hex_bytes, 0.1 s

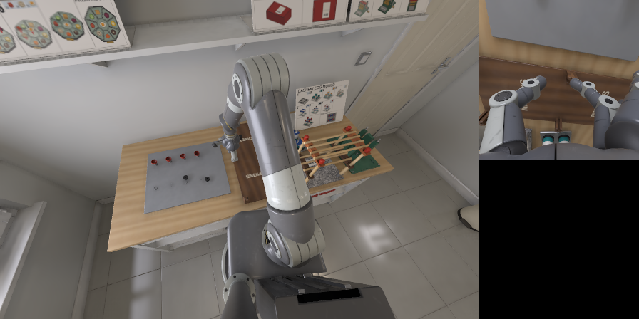R -50 791 546, -2 100 0, -36 -1 93, 43, tips 0 -36 176, 30 125 156, 0 31 178, -30 124 157. Base. Head -5 57. Camera 923, 0 84 54, 100 0 0

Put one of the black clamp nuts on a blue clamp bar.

90C7BD8248037FF80FD3B800800800800800800800800800800800800800800800800800
